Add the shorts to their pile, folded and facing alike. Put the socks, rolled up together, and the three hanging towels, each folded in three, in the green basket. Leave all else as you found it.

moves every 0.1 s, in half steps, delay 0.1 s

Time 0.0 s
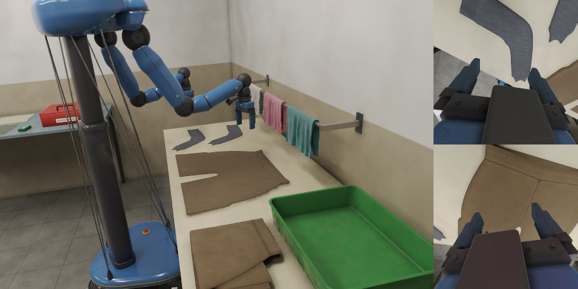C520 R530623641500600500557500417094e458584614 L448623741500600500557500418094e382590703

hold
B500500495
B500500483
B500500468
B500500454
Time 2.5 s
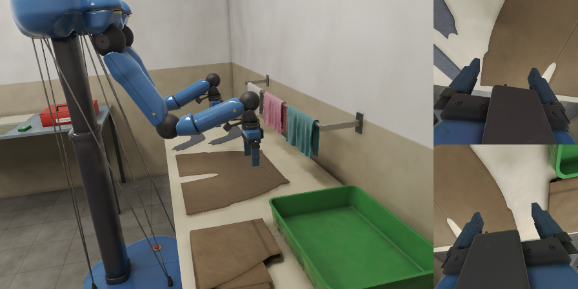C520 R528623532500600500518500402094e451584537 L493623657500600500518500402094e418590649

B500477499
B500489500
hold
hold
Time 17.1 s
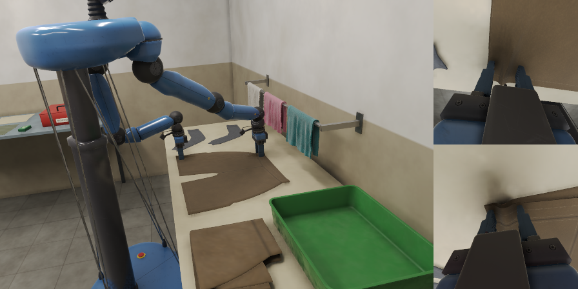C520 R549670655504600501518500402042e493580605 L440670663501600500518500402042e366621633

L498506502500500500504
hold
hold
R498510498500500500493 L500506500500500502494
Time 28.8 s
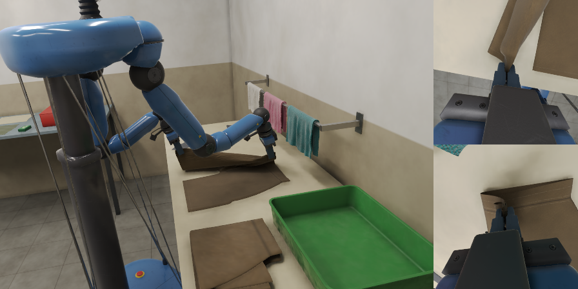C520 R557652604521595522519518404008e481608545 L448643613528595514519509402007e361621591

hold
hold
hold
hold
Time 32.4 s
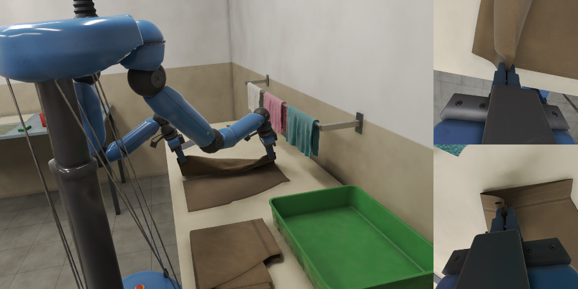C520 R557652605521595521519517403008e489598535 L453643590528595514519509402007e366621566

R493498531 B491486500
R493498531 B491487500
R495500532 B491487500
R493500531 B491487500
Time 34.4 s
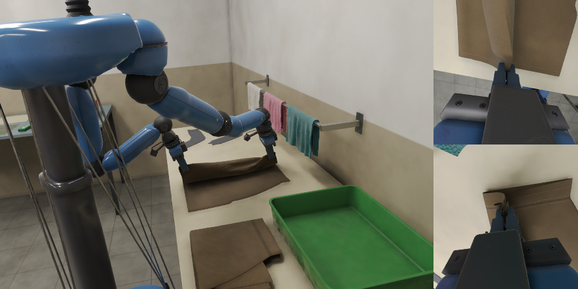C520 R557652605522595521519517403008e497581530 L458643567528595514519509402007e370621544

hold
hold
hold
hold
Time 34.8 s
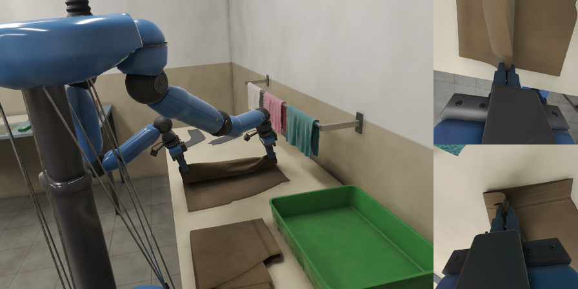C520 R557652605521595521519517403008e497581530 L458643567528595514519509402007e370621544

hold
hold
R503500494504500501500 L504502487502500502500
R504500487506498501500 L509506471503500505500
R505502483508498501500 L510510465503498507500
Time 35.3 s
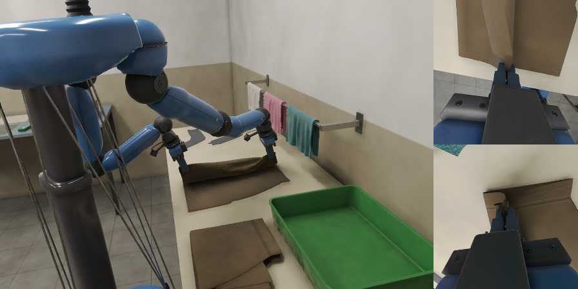C520 R557652604521595523520519404008e497584527 L458644565527595515519510402007e371621544

R505502483508500501500 L510510467501498506500
R507504483508500499500 L509512471501500506500
R507504485508498499500 L507512473503500507500
R504506487508498501500 L507514471503500507500
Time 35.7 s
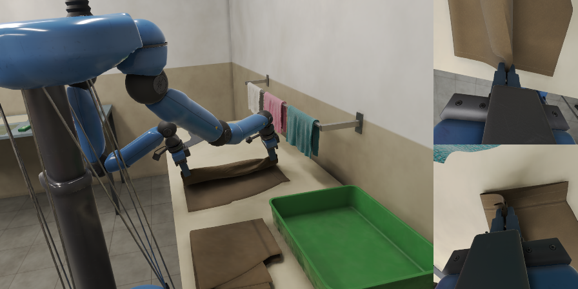C520 R559653600521594529520525405008e496591522 L460647558522596517519513403007e375622545

R504508487508500501500 L509514473503500505500
R507508485508500501500 L508516475501498504500
R507508485508498501500 L506518475501498506500
R507508485508498499500 L506518477503500507500
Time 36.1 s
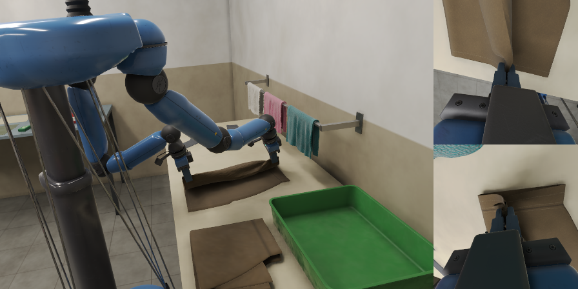C520 R560655597519592535521530407008e495594517 L462650552517597519520515403006e378621545

R505510485508500499500 L506518479503500507500
R504510487508500501500 L505518481503498509500
R504510489510500502500 L505520481502498511500
R506514487510498500500 L505522481502500513500
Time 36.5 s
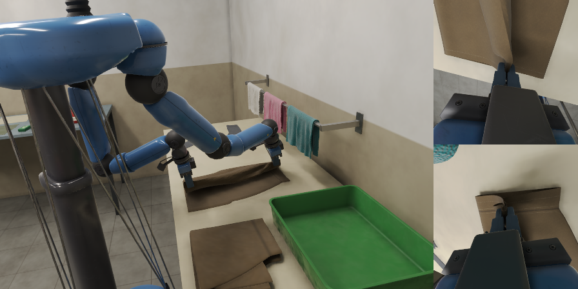C520 R561657594518590540521536409008e495598513 L464655548511597521519519404006e382621544

R506516487512498500500 L503526482502500513500
R506518487512500500500 L503526484504498511500
R506520487512500500500 L503528484504498511500
R504522487510498500500 L502530486502498513500
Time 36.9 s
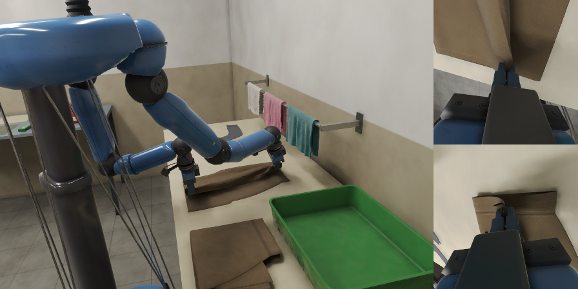C520 R562661591518586548522544413008e494601508 L464661544502597524518523405006e387621543

R504520489510498500500 L502528488502500511500
R503512492506500501500 L501516492501500506500
hold
hold
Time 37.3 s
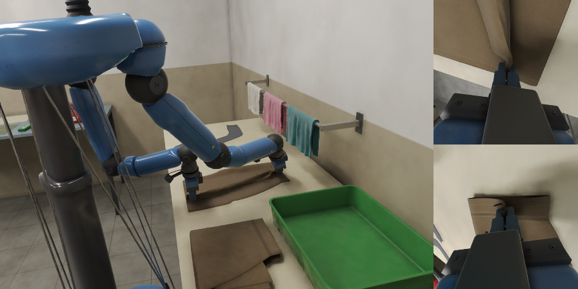C520 R563664589517583553523549416008e494602506 L465665542496597525517526405006e390620542

L498500500500500500500
hold
L500500500
hold
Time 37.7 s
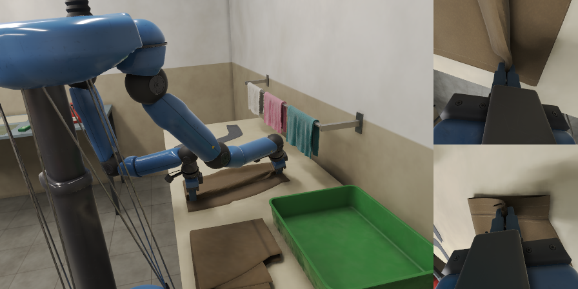C520 R563664589517583553523549416008e494602506 L465666542496597525517526405006e390620542

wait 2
R500500500500500500510 L498498500500500500506
R500500500500500500504
R500498500 L498500498
hold
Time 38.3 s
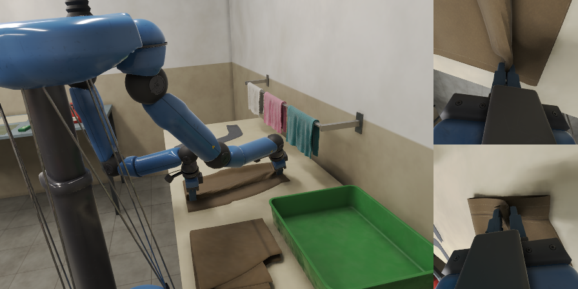C520 R563664590517583553523549416018e494602506 L465665542496597525517526405006e390620542

hold
hold
hold
hold
R500500500500500500513 L500498500500500500513
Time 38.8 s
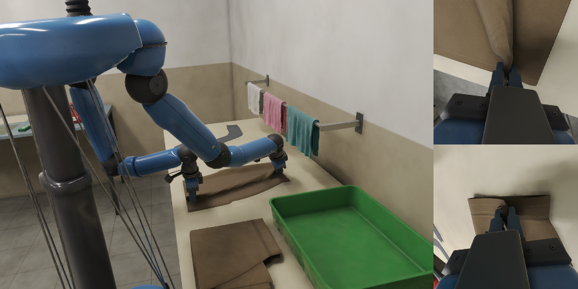C520 R563664590517583553523549416012e494602506 L465666542495597525517526405012e390620542

R500498498
R498496498500500500526 L500498498500500500513
R499494496 L498498498
R499492496498500500514 L498496498500500498506
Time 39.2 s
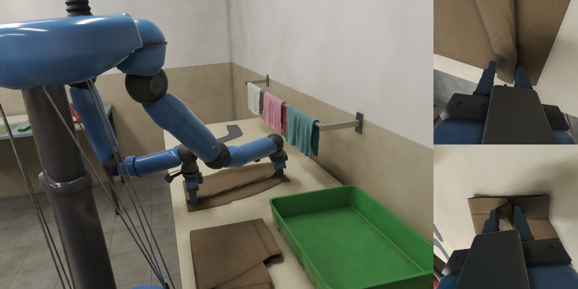C520 R563664589517583553523549416038e493603506 L465665542495597525517526405039e390620542

R499490494492500499500 L500492498497500495500
R497486491488502498505 L501486496495502493505
R498476489484504497500 L501478496493502491500
R495470485482502497505 L503470496494500489505
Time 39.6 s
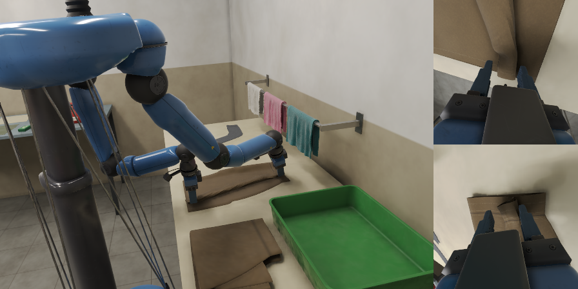C520 R562660587519587546522542412050e493603506 L465662541501598522518522404050e388621543

R495460483482502497500 L503462496494500489500
R491456482482502497505 L503456496493502491505
R491450482484502497500 L503450496493502491500
R491456482486502498500 L501454496495500491500
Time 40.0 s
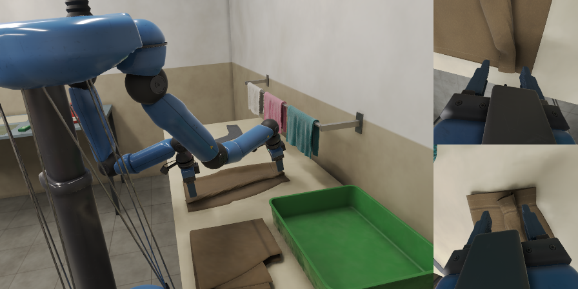C520 R561651583521592534522529407060e491603508 L466653540509598517518515403060e386621543

R496474489492502499500 L501474496
L500492498
hold
hold
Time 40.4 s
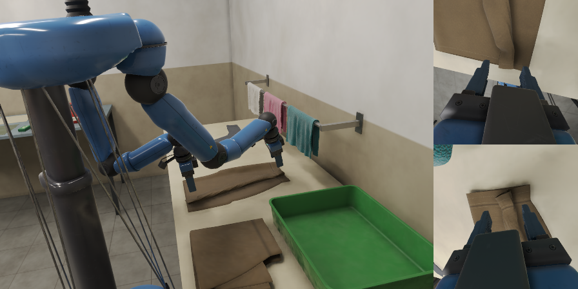C520 R560648582522593530521526406060e491603508 L466649540511598516519514403060e386621543

R495500473494492497503 L505502529495492495503
R488500443489484494506 L508502558490482490506
R483502436485482493500 L506502568488476490500
R482502442485482493509 L507502566488476490509
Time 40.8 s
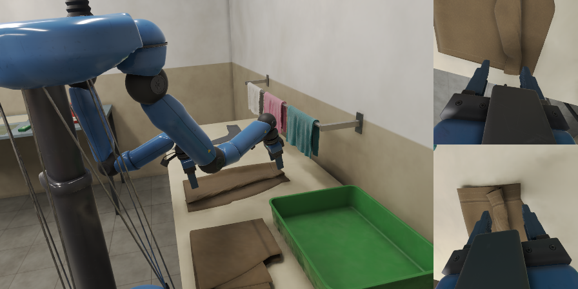C520 R558648572523594526530518407066e488607503 L467650550514598511530507405066e384621545

R477502445487480494500 L509502565488478490500
R474502449487480494500 L509502563489478492500
R471502454487482494500 L512502561489478492500
R469502458487482494505 L512500559490478490505
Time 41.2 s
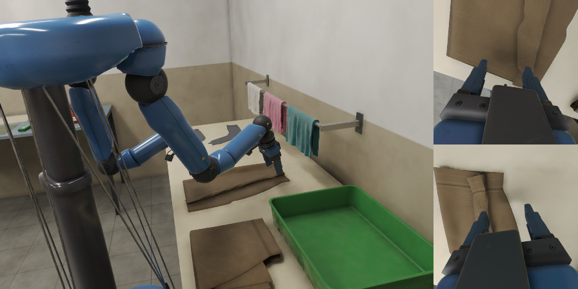C520 R552648561524595520545508411069e481612497 L469650564519598505546495411069e385621547

R466502460485482493500 L512500557490478490500
R464502463485482493503 L513500555490476490503
R461502465487482494500 L515498553488476490500
R459502465487482494503 L517498552488478490503
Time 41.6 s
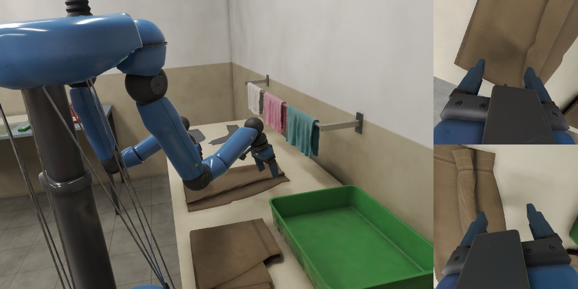C520 R544648553527595514557496418077e474616491 L473650576526596500560483422077e387621549

R459502467487482494500 L518500550490478490500
R459502468487482494500 L518498546490478490500
R456502470487482494500 L519498544489480492500
R454502474487482494500 L519498544491484492500
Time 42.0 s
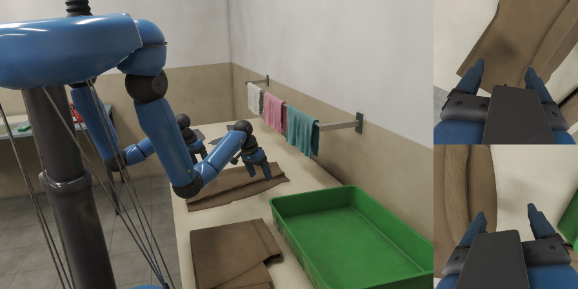C520 R535649546530595509567485428080e466619485 L477650587533594496571472435080e390620553

R449502481485482493500 L519498542493484493500
R443502488485482493500 L519498542493484495500
R438502495487482494500 L519496540493484495500
R433502501487480494500 L519496540493484493500
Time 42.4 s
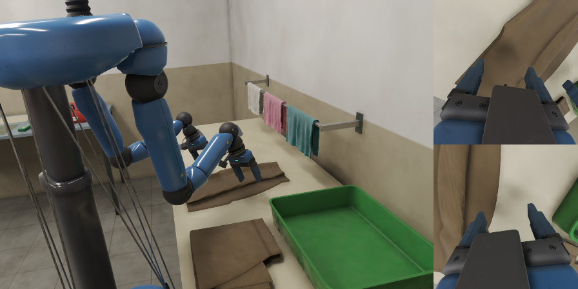C520 R523649543534594503576474440080e459621479 L481650596538592495576465446080e394619557

R428502506487480494500 L520496538491486492500
R423502511487482494500 L520496538491486494500
R420502517487482496500 L522496536493484493500
R417502522487482496500 L522496534493484493500
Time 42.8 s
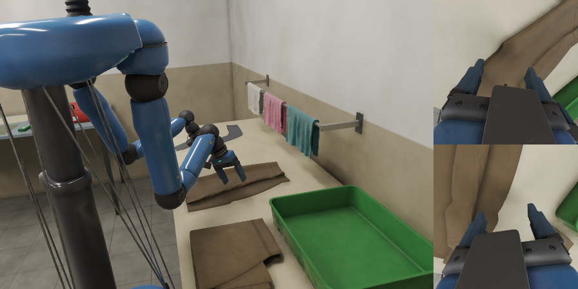C520 R506650545539592499582465455080e455621476 L486649604544590494580458457080e398617562

R412502525487482494500 L521494532491484492500
R410502527487482494500 L523494532491484494500
R407502531487480494500 L523494530493484495500
R411502531487482496500 L522494526493486493500
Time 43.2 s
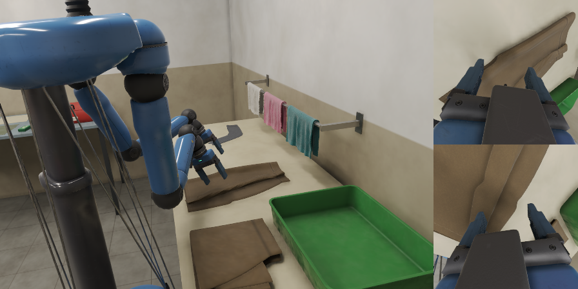C520 R486650551545589496585456471080e453621478 L491648611548587494582452470080e402615566

R444500521492490499500 L514496515
hold
hold
hold
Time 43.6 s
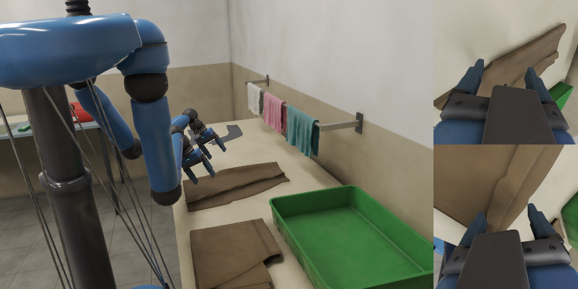C520 R479650554546589494586454476080e452621481 L493648613550586493582450474080e403614567

R500500500500500500500
hold
L500500502 B500502498
B501507490
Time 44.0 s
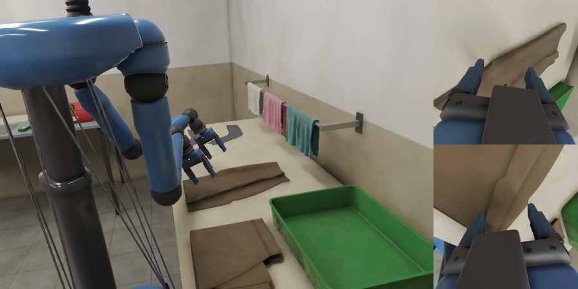C520 R479650554546589494586454476080e452621481 L493648613550586494582450473080e403614568

B503514479
B505521467
B507528458
B509534449
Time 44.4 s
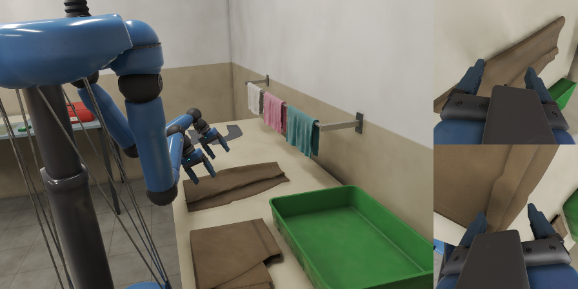C520 R480650554545589490583454468080e446621484 L499648611550586489579450466080e405614574

B510539441
B511543434
B513546428
B514549425
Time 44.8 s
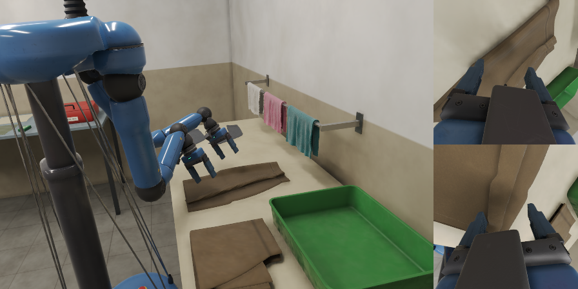C520 R481650554542589481575454452080e434621492 L511647606547586479571450451080e412614589

B514550423
B514550422
B514549423
B513548426
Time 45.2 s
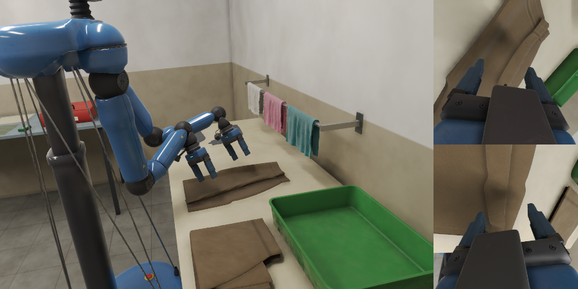C520 R483650554536589472562454436080e422621504 L525648597540586469557450435080e424614604

B512545431
B511541436
B510536443
B508531452
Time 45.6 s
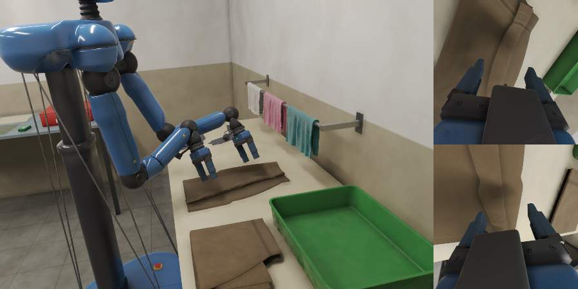C520 R484650553530589465548454425080e415621516 L534648588533586461543450425080e436614613

B506525462
B504518471
B502511482
B501505493
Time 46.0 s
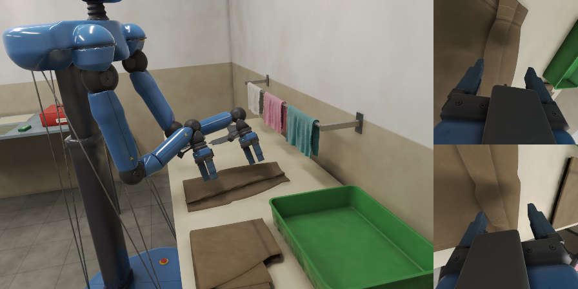C520 R485650552527589462541454421080e413621522 L538648582529586458536450422080e443614617

hold
hold
hold
hold
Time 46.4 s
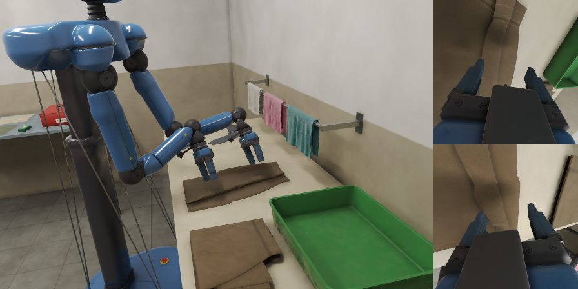C520 R485650552527589463541454421080e413621522 L538648582530586459536450421080e443614617

hold
R496516510498500500500 L505518505
R495532517496500501500 L509538506500502500500
R495534517 L511544506
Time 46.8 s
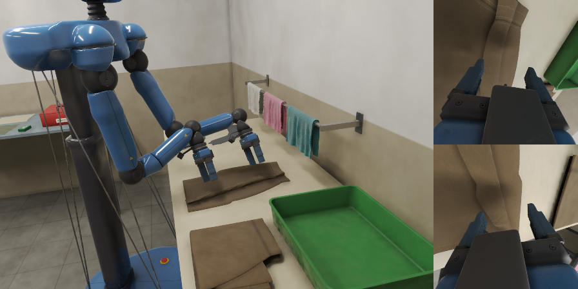C520 R484654554526588461541453422080e413621523 L539652583529586458536450421080e443614617

R498530512496502501500 L511540506
R499528508495502503500 L507534505500502500500
R499524506 L506528503
R497518504498500502500 L504522501500502500500
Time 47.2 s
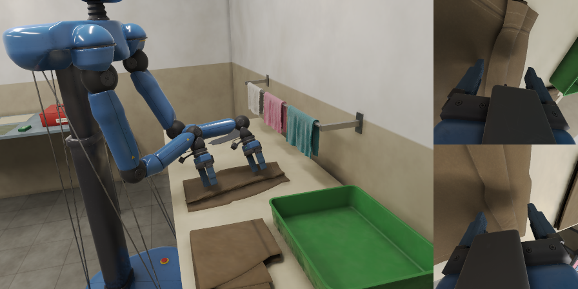C520 R484660556524588458541452423080e414620524 L541660584529586458535450421080e445614618

R498514502496500501500 L502516498
R502508498498500502500 L503510496502500500500
R503504494502500502500 L505506493506500503500
R506502487506500503500 L509502483508500503500
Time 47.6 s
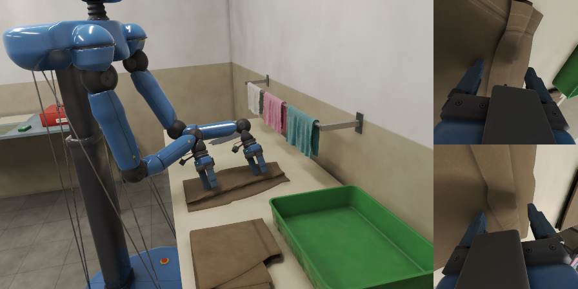C520 R484662556523587457541451423080e414620525 L541663583527587459535452420080e446613617

R512502478507500505500 L511500473508500503500
R516502468507500505500 L512502468508500503500
R518500467508500503500 L514500468508500503500
R512500480 L508500479
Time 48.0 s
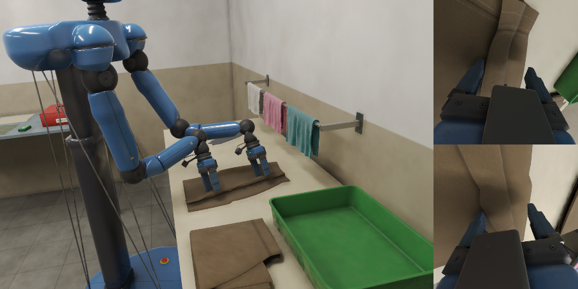C520 R487663550520590462543457421080e414621522 L544663576525590464536457417080e451610613

R503500492
R498500500500500500500
hold
R500498500
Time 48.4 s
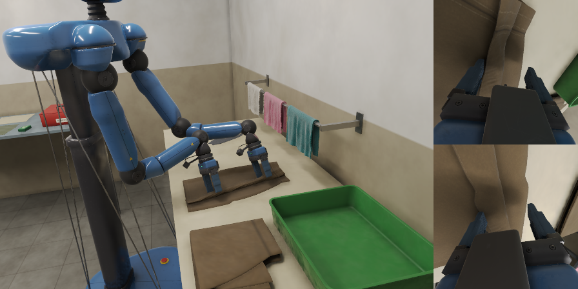C520 R488663549520591463543458420080e414621522 L544663576525590465536458417080e452610613

hold
hold
hold
R503496492 L501494492500502500500
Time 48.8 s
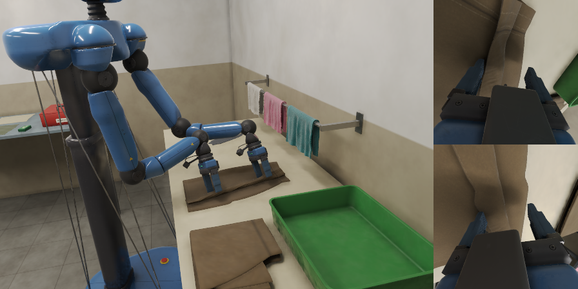C520 R488663549520591463543458420080e414621522 L545663576525590465536458417080e452610613

R509490483 L505490485500504498500
R510488479 L505490481
R510490477 L505490481500502498500
R510492477 L505490481502504498500
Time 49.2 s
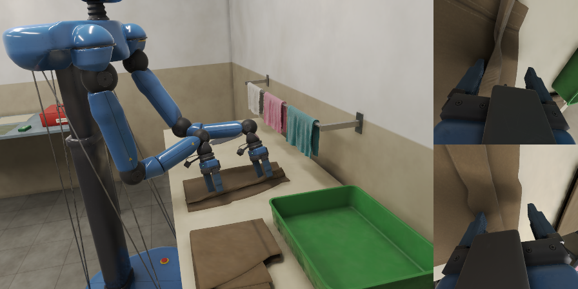C520 R490661545520591463543458420080e414621521 L545661572525590464534457416080e453609611

R512492480 L507492481
R512492480502500500500 L507492481502502500500
R512492480504500503500 L505492481504500503500
R510492479504500503500 L507494481
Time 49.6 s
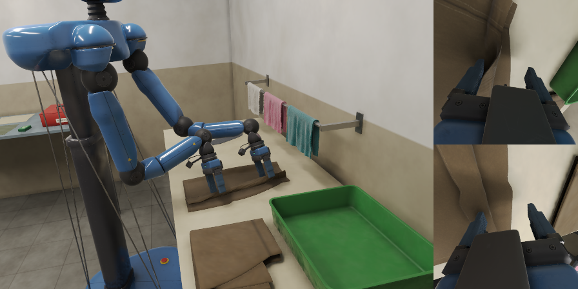C520 R492659540519591464544459420080e414621520 L547659568524591466533459415080e456607609

R510494479504500503500 L507496481504500501500
R510496479504500501500 L507496481506500501500
R512498480504500501500 L507496481
R512500480504500503500 L507500481504500503500
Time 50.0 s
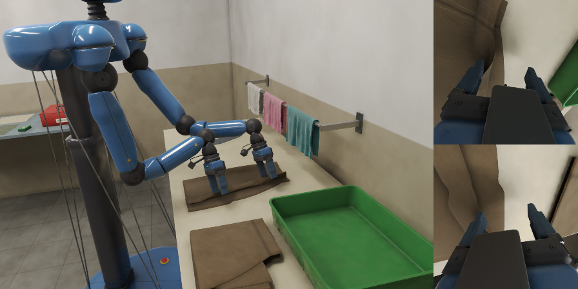C520 R495658535518593467544463418080e414621520 L549659563523592469533462413080e459604606

R512500480504500503500 L508500479504500503500
R512502480504500503500 L508502479504500501500
R512504480504500501500 L508502479504500501500
R510506479504500501500 L506504479504500501500
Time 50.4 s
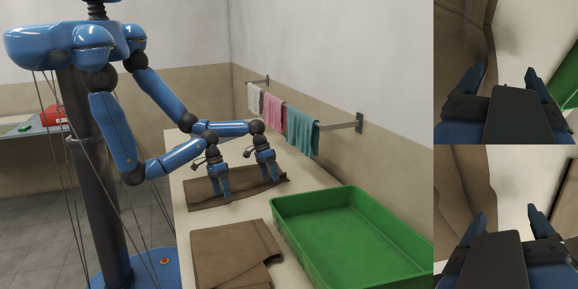C520 R498659531516594470545466417080e416621519 L550659559522593472534466412080e462601602

R510506479504500503500 L508502479504500501500
R512508480 L507506481504500503500
R511508482502500500500 L509506481504500503500
R506506489502500500500 L504504487
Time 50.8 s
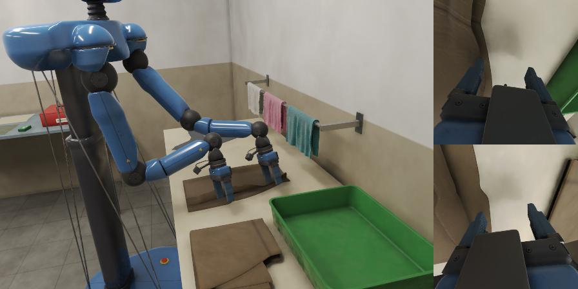C520 R500661526515595472545468417080e416621518 L552661554521595475534469411080e466596599

hold
hold
L500498502
hold
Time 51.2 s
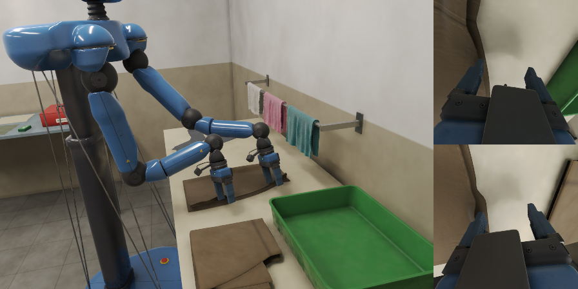C520 R500661526515595473545469416080e416621518 L552661554521595475534469411080e467596598

hold
L500500500
hold
R500492498502496500500 L498492502502502498500
R505474497508486501500 L489470504508512499500
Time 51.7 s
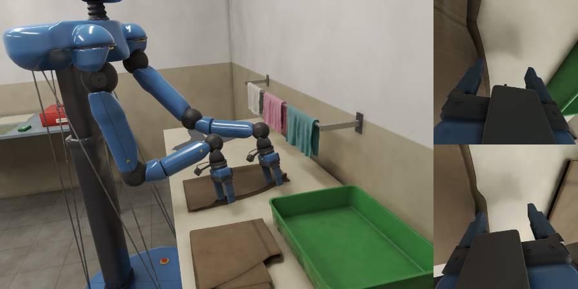C520 R500661526515595473546469417080e416621518 L552660554521595475534469411080e466596598

R509462493514476502500 L481454507514520500500
R509466495516472503500 L478460508516524499500
R504478499513472504500 L478476510514526500500
R502488500507474505500 L478488512510530500500
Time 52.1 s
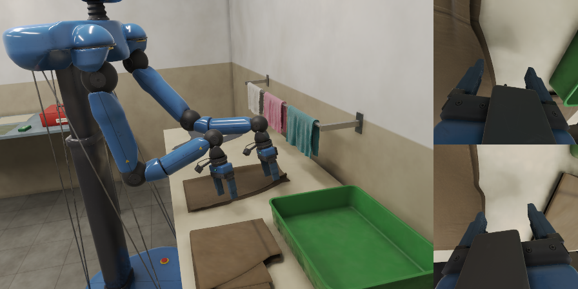C520 R502654525517597485560478423080e417620517 L549653555518597482520478404080e464597598

R504496503501476504500 L475496514506532499500
R503498507499478504500 L473502516506534501500
R501498506501478504500 L473500518506534501500
R503500507501478506500 L470500519506534501500
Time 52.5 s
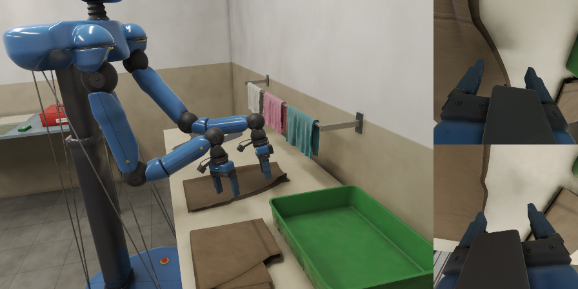C520 R502653526516598490574482436080e419620517 L543652559514598483495483402080e461601600

R503500509501478506500 L470500519506534501500
R504500513499476504500 L470500521506532501500
R506498513499476504500 L469500525506532499500
R505498515501478504500 L467500527506534499500
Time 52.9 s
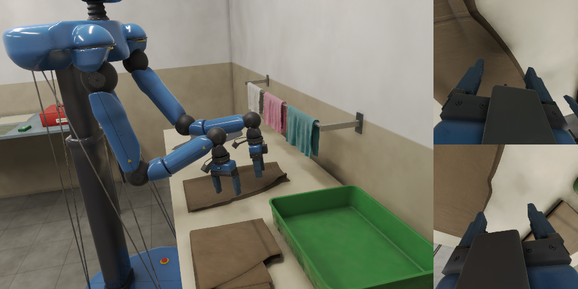C520 R503653528513599493585485450080e421620518 L536652563509598484470488405080e457605602

R503500517501478504500 L467500527506534501500
R505500519501478504500 L465502528508534501500
R507498519501478504500 L464502530508534501500
R506498521499476506500 L462502532506532501500
